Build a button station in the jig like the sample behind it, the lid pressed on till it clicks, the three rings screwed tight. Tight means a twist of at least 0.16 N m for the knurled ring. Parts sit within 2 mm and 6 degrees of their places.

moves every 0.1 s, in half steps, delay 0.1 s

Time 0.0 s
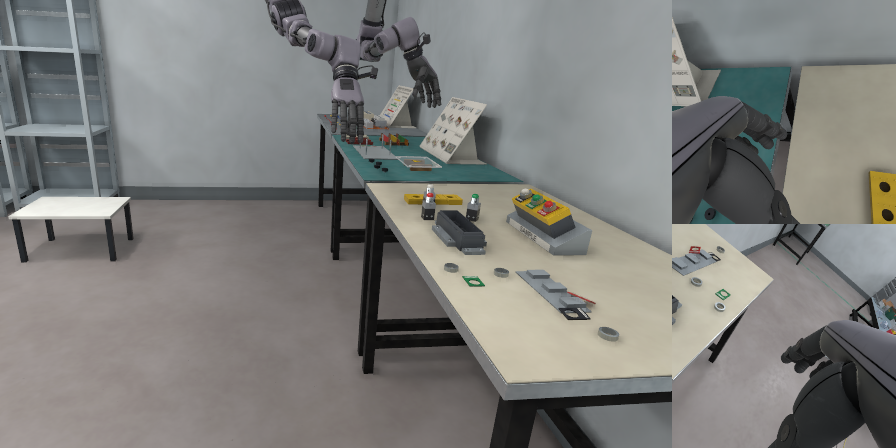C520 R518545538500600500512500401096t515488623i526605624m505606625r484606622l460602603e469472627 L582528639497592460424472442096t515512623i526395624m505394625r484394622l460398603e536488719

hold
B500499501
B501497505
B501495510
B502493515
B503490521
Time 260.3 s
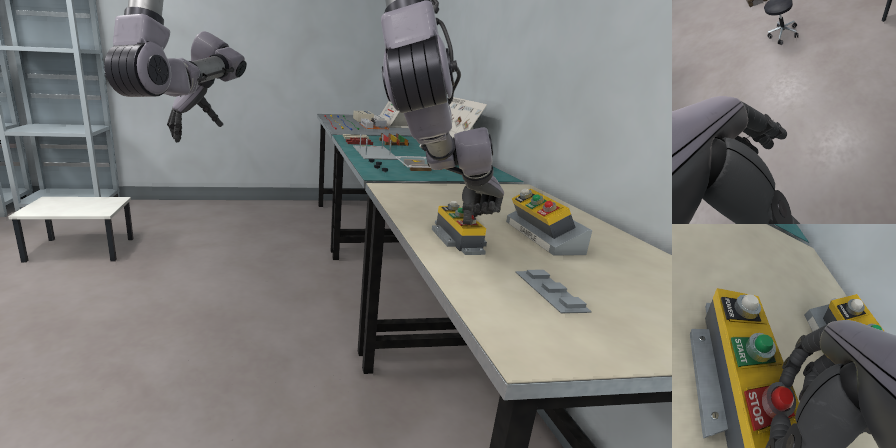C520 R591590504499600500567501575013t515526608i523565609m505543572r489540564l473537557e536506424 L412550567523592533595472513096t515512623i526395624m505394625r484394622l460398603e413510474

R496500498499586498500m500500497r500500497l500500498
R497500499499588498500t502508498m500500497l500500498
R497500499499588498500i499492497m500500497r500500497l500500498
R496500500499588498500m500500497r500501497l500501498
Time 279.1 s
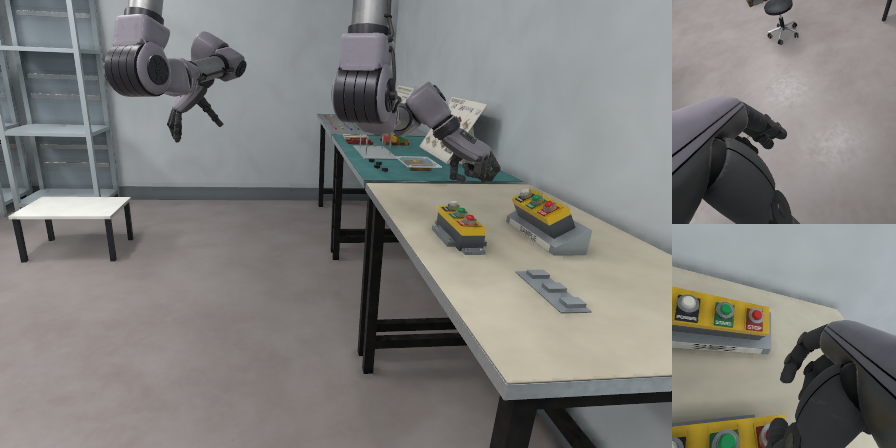C520 R591566513516598514593490465019t515522609i523570609m505543574r489540566l473538559e517514444 L412550567523592533595472513096t515512623i526395624m505394625r484394622l460398603e413510474

R506484546501440476500
R507492548499444477500
R508498550501452478500
R507500545500460481500
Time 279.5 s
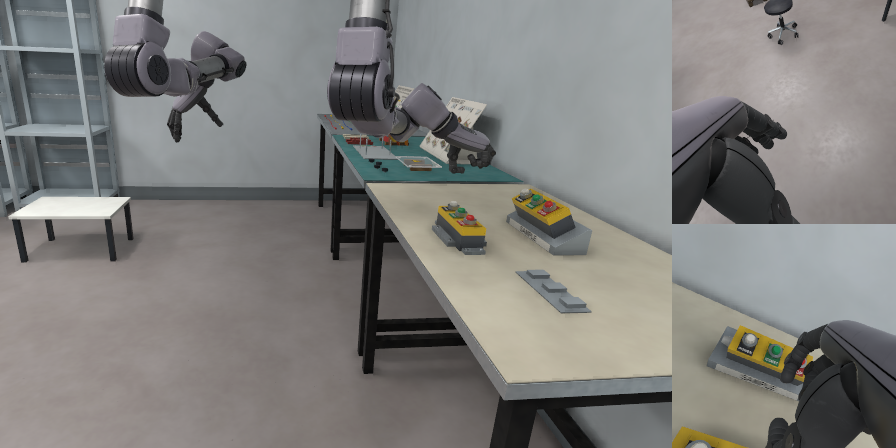C520 R592562521524595521597476501019t515522609i523570609m505543574r489540566l473538559e517513440 L412550567523592533595472513096t515512623i526395624m505394625r484394622l460398603e413510474

R505500537502472485500
R503502527504482491500
R502502515502490496500
R502500506501496497500
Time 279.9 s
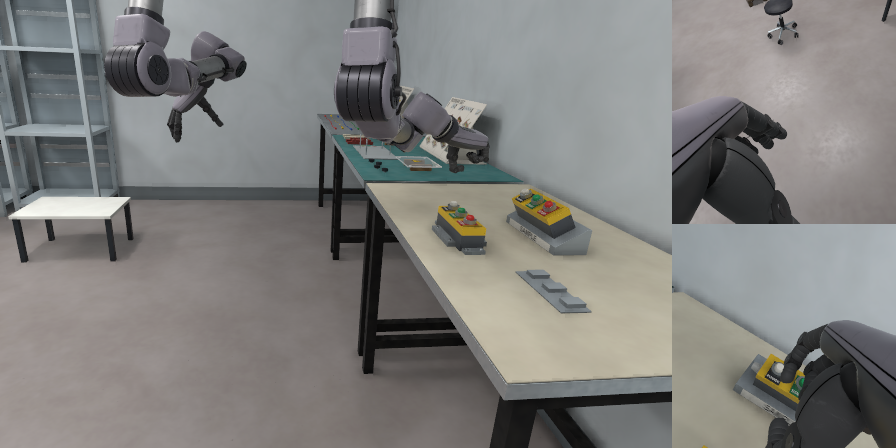C520 R593562530529592527591464523019t515522609i523570609m505543574r489540566l473538559e520514440 L412550567523592533595472513096t515512623i526395624m505394625r484394622l460398603e413510474

hold
hold
hold
hold
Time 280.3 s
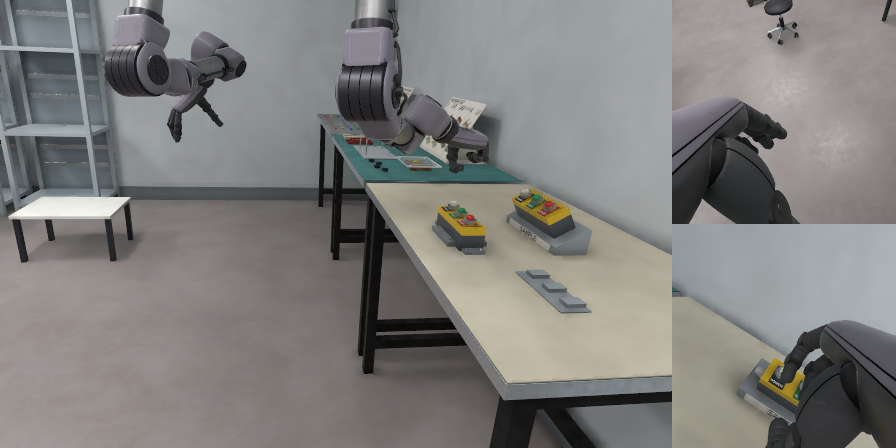C520 R593562530530591527590464523019t515522609i523570609m505543574r489540566l473538559e520514440 L412550567523592533595472513096t515512623i526395624m505394625r484394622l460398603e413510474

hold
hold
hold
hold
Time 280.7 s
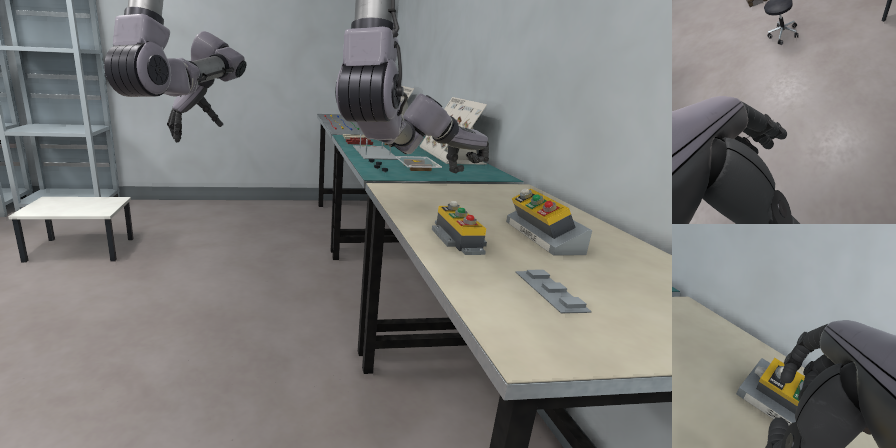C520 R593562530530591527590464523019t515522609i523570609m505543574r489540566l473538559e520514440 L412550567523592533595472513096t515512623i526395624m505394625r484394622l460398603e413510474

hold
hold
hold
hold
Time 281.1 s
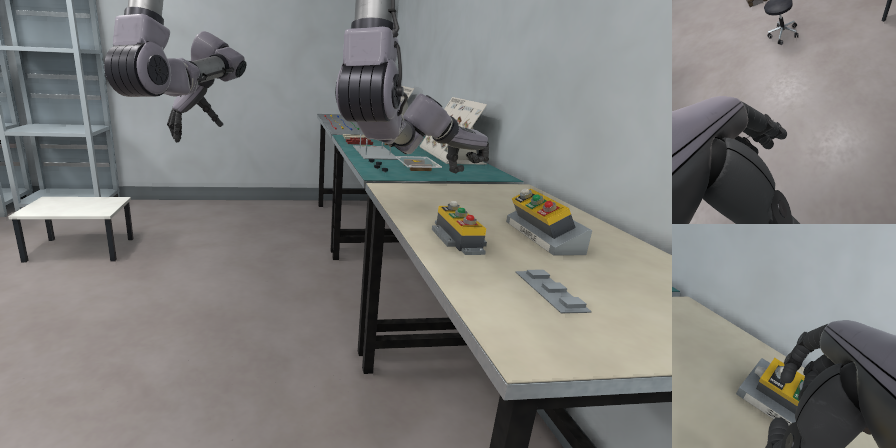C520 R593562530530591527590464523019t515522609i523570609m505543574r489540566l473538559e520514440 L412550567523592533595472513096t515512623i526395624m505394625r484394622l460398603e413510474

done
